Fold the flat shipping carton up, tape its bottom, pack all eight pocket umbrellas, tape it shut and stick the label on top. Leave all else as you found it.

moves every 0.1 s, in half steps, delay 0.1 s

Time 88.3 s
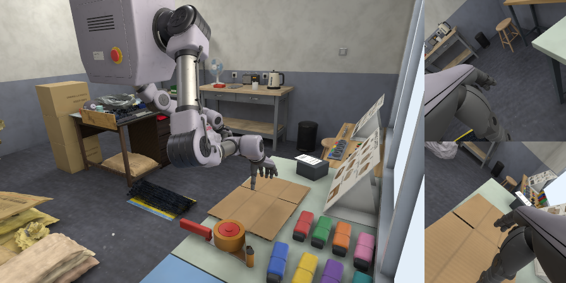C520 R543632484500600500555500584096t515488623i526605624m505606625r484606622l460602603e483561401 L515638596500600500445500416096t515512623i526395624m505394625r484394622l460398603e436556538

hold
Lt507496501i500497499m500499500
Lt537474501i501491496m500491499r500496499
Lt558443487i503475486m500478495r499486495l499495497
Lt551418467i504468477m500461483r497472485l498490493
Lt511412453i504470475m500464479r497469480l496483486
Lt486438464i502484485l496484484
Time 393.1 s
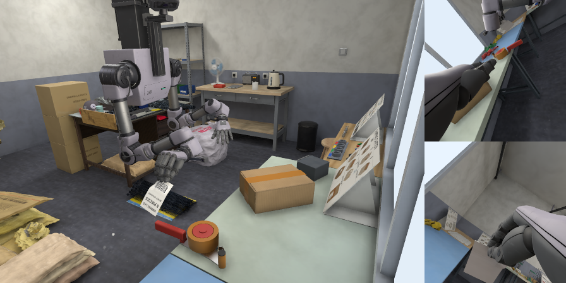C520 R455604441467558425477418447000t515541624i521553625m505553625r489549621l471549609e402613524 L506628579500596473500527596030t555396575i530357597m505346602r480359602l455377584e437611645

B497502487
hold
hold
hold
hold
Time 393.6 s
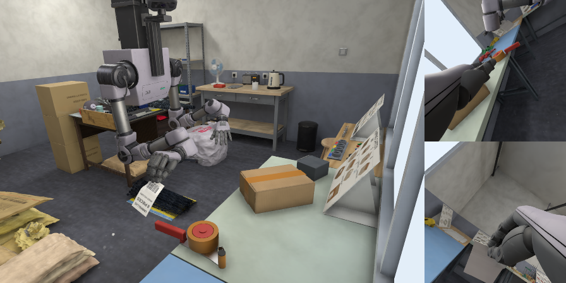C520 R450604441465558426475418448000t515541624i521553625m505553625r489549621l471549609e399613526 L505628577499596472503528596030t555396575i530357597m505346602r480359602l455377584e439611646

hold
hold
R526504496494484501500 L529508492
R553506492485466503500 L557518485500498500500
R578508492481452502500 L581522478500496498500
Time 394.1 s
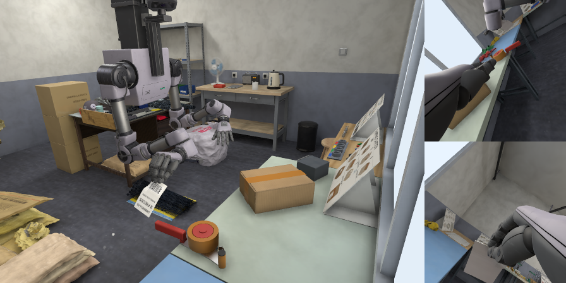C520 R454604440470555422480416449000t515541624i521553625m505553625r489549621l471549609e399613527 L509629576499596472503528596030t555396575i530357597m505346602r480359602l455377584e441611645

R591508497480444499500 L588520474500496498500
R601508505480438497500 L591518472500496500500
R605508515482438496500 L591514472500496500500
R610506522485436494500 L591508472500496498500
R609504528487438495500 L587504471
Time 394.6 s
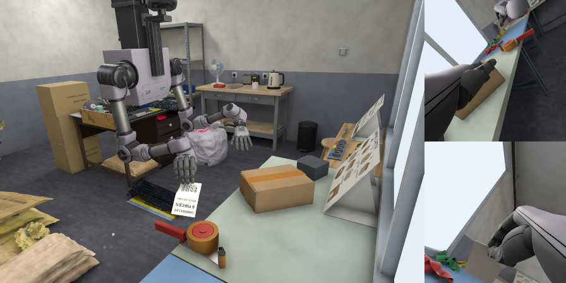C520 R481606441514540410502409460000t515541624i521553625m505553625r489549621l471549609e397613530 L532634569499596473500527596030t555396575i530357597m505346602r480359602l455377584e460611634

R609504536491436496500 L583500468500498498500
R607502542493438496500 L579494469
R607504550494438499500 L577490469
R605506553496438501500 L575486468
R600508556497442505500 L573482468
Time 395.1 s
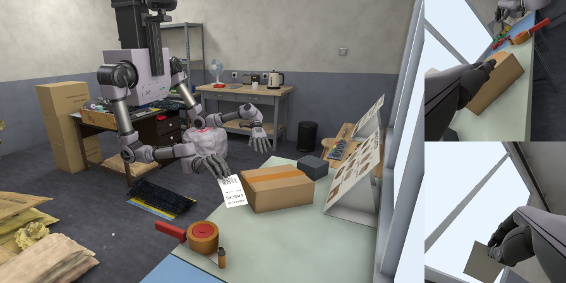C520 R512606452561533428519406473000t515541624i521553625m505553625r489549621l471549609e401613529 L554633561500596473499527596030t555396575i530357597m505346602r480359602l455377584e479604622

R593508557497446512500 L567478469
R584508561495450513500e528494468 L555478474498500500500
R580502562493450513500e535494473 L542480479
R575498567493450511500 L524488487
R572496570495450511500
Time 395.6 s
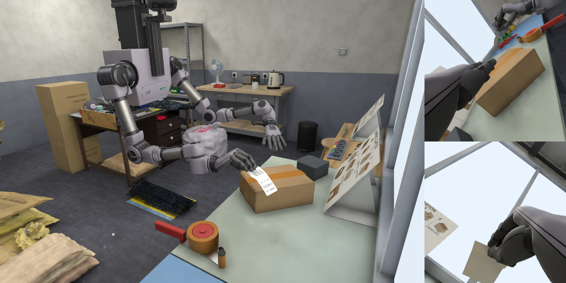C520 R536608469584538460537408491000t515541624i521553625m505553625r489549621l471549609e411612524 L569628553500596472499528596030t555396575i530357597m505346602r480359602l455377584e494593613

R568492578495446513500
R564488579498444516500
R557488581502444519500
R547490581503446521500
R536490584504446526500
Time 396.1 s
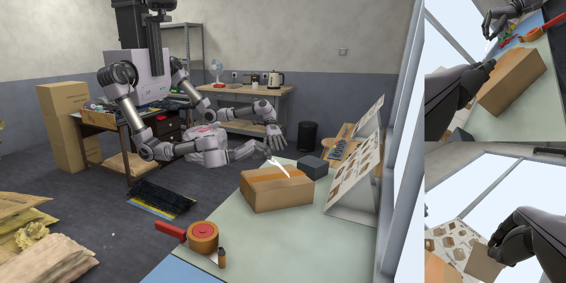C520 R553606491587550502549414513000t515541624i521553625m505553625r489549621l471549609e425607520 L569628553500596472499528596030t555396575i530357597m505346602r480359602l455377584e495592612

R525490584506448528500
R515490577504454528500
R506490563503462523500
R501492539503476515500
R499498514
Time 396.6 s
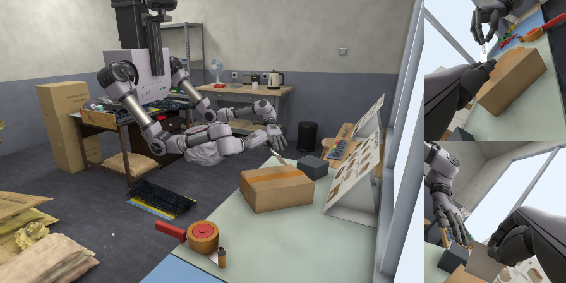C520 R557605512566566535558425532000t515541624i521553625m505553625r489549621l471549609e439600519 L569628553500596472499528596030t555396575i530357597m505346602r480359602l455377584e495592612

hold
hold
R499530498 L499504494
R493558496 L495508485
R482558490 L488516471
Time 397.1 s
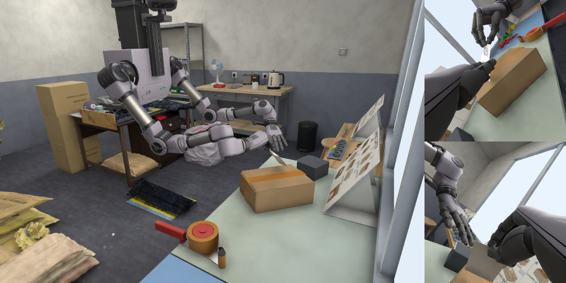C520 R557609513565567537558426533000t515541624i521553625m505553625r489549621l471549609e440600519 L569629552500596472499528596030t555396575i530357597m505346602r480359602l455377584e495592612

R475544486 L485522459
R475538486 L490524448
R477536486 L495524443
R478540487 L498528446
R480540487 L496532454
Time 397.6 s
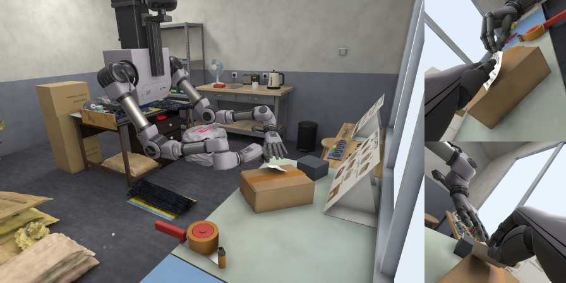C520 R550620509565567536558425533000t515541624i521553625m505553625r489549621l471549609e434603516 L567635540500596472499528596030t555396575i530357597m505346602r480359602l455377584e494591604

R485534492 L497536469
R491526496 L498538481
L500540492
L500536498
R500500500t502507498i499494498m500496498 L500522500
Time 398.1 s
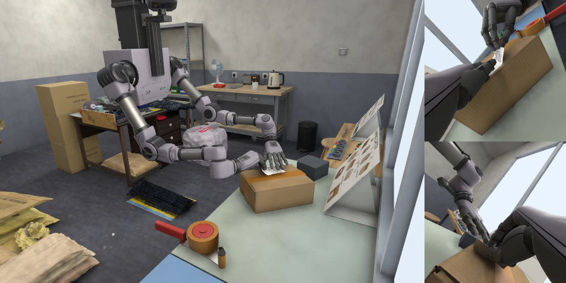C520 R548627508565567537558425533000t515541624i521553625m505552625r489549621l471549609e431604513 L566644534500596472499528596030t555396575i530357597m505346602r480358602l455377584e496586598

L500512502r500497496
Lr500498497
Lr500498497
Rt501507498i500495498m500498499l500499500 Lm500502502r500498496
Rt500502500i500498500m500499500 Lr500498496
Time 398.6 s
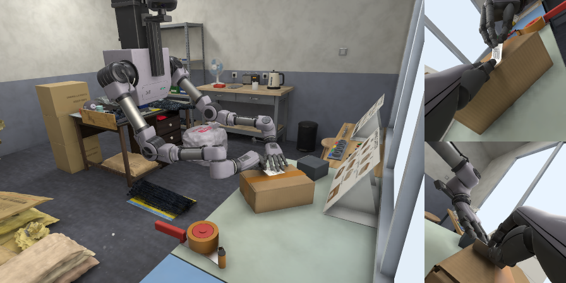C520 R548627507565567537558425533000t515540624i521553625m505551624r489549621l471549609e431604513 L566646534501595470500530595031t555396575i530356597m505345600r480356599l455377584e496586598

Rt501500500i500501500m500501500l500501500 L500508502r500502500
Rt500499500r500501500 Li500501501m500503502r500499496
Ri500501500m500502500r500502500l500502500 L499508504m500503503
R496500501t501499499i500502500m500502500l500502500 Lr500500498
R492498498t501497499i500504500m500504500r500504500l499504500 Lm500505506r500502502
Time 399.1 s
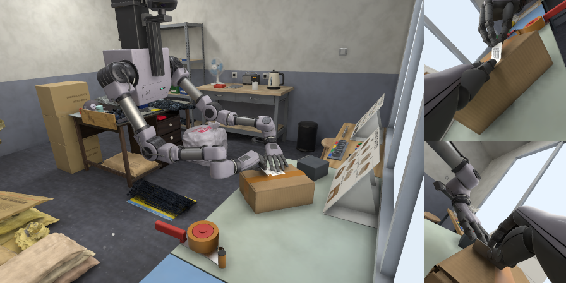C520 R548627507565567537558425533000t514538625i521554625m505552625r489550621l471550609e431604513 L566647534501595470500530595031t555396575i530356595m505345599r480355595l455377584e497585598

R481496492t501494499i501507500m500508500r499508500l499507500 Lm500503504r500501503
R471496483t501490499i501510500m500511500r499513500l497514500 Li500503503m500503504
R460492476t501487500i501511500m500512501r499510500 Lm500504504
R451484472t500492501i501509501m500510501r499510501l497512500 Lm500505505
R444470468r499508501 L498506501i500503503m500505506r500501502
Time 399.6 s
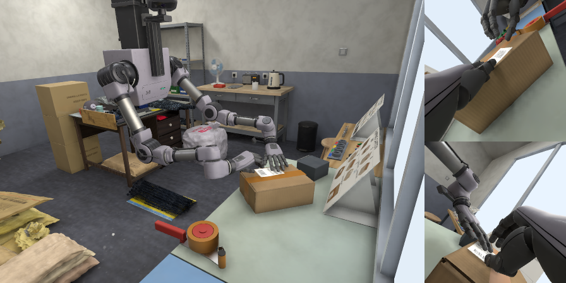C520 R541625504565567536558425533025t515526624i522566625m505565625r488563621l468564609e426606512 L566646534501595470500530595031t555396575i530356596m505345600r480355597l455377584e497585598

R442464468i500502500 Li500503504m500503504r500501502
R462474479 Lm500504505
R485490492 Lm500505506
L497506503506500501500r500500501
Lm500506507
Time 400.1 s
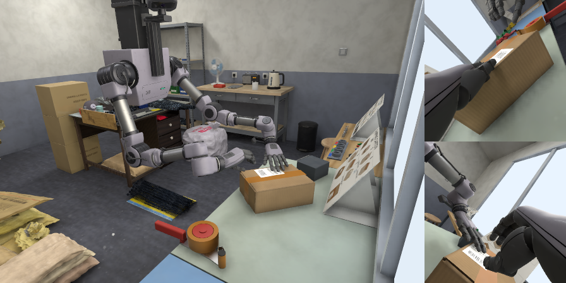C520 R531619498565567536558425533031t515524625i522569625m505570625r487570622l467570609e415608507 L566646534501595470500530595030t555396575i530357597m505346601r480355598l455377584e497585598

Lr500500499
Lr500501500
Lr500501501
R488508491495498503500t500498500i500503500m500503500r500503500l499503500 L495498503r500499499
R469522474490494508500t500494500i501506500m500506500r499506500l499507500 L491480502
R448536457483490512500t500493500i501508500m500507500r499507500l498508500 L472470496r500499498
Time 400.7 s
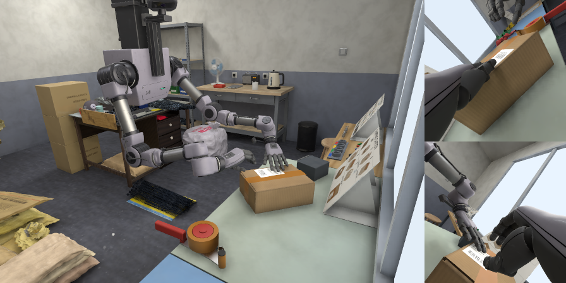C520 R531620498564567536558426534031t515524625i523570625m505570625r487570622l467570609e415608506 L566646534501595470500530595029t555396575i530358598m505347603r480357600l455377584e496586598

R435542446480486516500l499505500 L444474485i500499498m500501501r500498497
R426542437477484517500 L434490482i500498498m500497496r500499498
R421538436477484517500 L445508487i500498498m500496495r500500499
R421532436477484517500 L467522492i500499499r500501501
R422528437479484518500 L481532495m500498498
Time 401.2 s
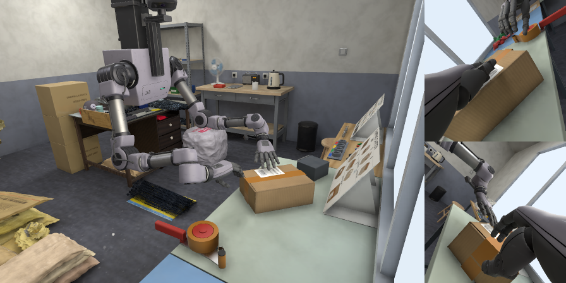C520 R513631483550581529562443553045t515517625i523578625m505577625r487577622l466578609e405606493 L554642531501596472499528596028t555396575i530357597m505349604r480355597l455377584e483596597

R421524436479484520500 L488530497
R419520436479484520500 L494516499
R415514435481484520500
R413508434483484521500 Lm500502503
R413502434482484523500 L496490507m500503504
